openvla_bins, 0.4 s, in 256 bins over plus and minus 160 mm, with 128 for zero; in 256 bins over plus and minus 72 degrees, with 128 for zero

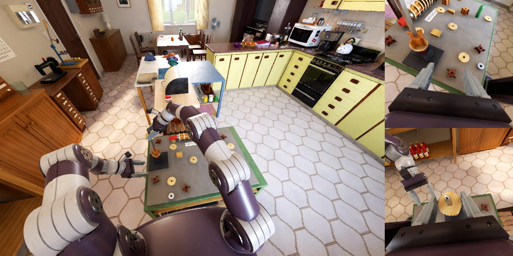R -253 34 752, -70 60 39, -21 -69 69, 57. L -291 243 766, 64 27 72, 45 63 -63, 71. Base. Camera 875, 0 -71 -71

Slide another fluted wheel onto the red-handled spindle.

128 172 172 128 128 128 134 128 128 128 128 128 128 192 128 128 128
